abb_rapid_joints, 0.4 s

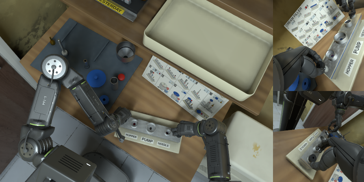R joints 108 49 -114 85 140 -79 -91, 492 -213 122, 1 0 -100, -46 89 0, 39, tips 13 13 104, 20 66 105, 5 65 105, -8 34 56, -18 32 50. L joints 117 25 -113 138 62 -78 115, 390 34 110, 0 0 -100, -100 4 0, 18, tips 12 -23 104, 19 -54 105, 4 -55 105, -8 -36 47, -18 -35 43. Torso joints 724. Base. Camera 182 -125 1251, 29 17 -94, 60 -80 5
T_ROB_R: MoveAbsJ [107.9,48.8,-114.1,84.8,139.9,-79.3,-91.5], vmax, fine, tool0;
T_ROB_R: g_MoveTo 39.3;
T_ROB_R: Set_thumb [12.8,13.3,104.2];
T_ROB_R: Set_index [20.3,65.5,105.1];
T_ROB_R: Set_middle [5.3,65.0,105.0];
T_ROB_R: Set_ring [-8.3,33.8,55.6];
T_ROB_R: Set_little [-18.0,32.5,50.1];
T_ROB_L: MoveAbsJ [116.7,25.2,-112.9,137.5,62.3,-78.0,114.9], vmax, fine, tool0;
T_ROB_L: g_MoveTo 18.2;
T_ROB_L: Set_thumb [12.1,-23.4,104.2];
T_ROB_L: Set_index [19.3,-53.8,105.3];
T_ROB_L: Set_middle [4.1,-54.6,105.1];
T_ROB_L: Set_ring [-8.1,-35.7,47.5];
T_ROB_L: Set_little [-18.5,-35.5,42.7];
Set_torso [724.1];
Set_base [0.0,0.0,0.0];

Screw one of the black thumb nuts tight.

T_ROB_R: MoveAbsJ [107.9,48.7,-114.0,85.0,139.9,-79.1,-91.2], vmax, fine, tool0;
T_ROB_R: g_MoveTo 39.6;
T_ROB_R: Set_thumb [13.1,13.6,104.2];
T_ROB_R: Set_index [20.3,65.7,105.1];
T_ROB_R: Set_middle [5.3,65.0,104.9];
T_ROB_R: Set_ring [-8.4,34.6,55.3];
T_ROB_R: Set_little [-17.8,32.5,50.7];
T_ROB_L: MoveAbsJ [116.6,25.4,-113.0,137.7,62.1,-78.0,114.9], vmax, fine, tool0;
T_ROB_L: g_MoveTo 3.6;
T_ROB_L: Set_thumb [13.7,-44.4,97.2];
T_ROB_L: Set_index [18.1,-44.0,102.2];
T_ROB_L: Set_middle [4.7,-44.7,101.1];
T_ROB_L: Set_ring [-8.2,-35.0,48.1];
T_ROB_L: Set_little [-18.3,-35.6,42.8];
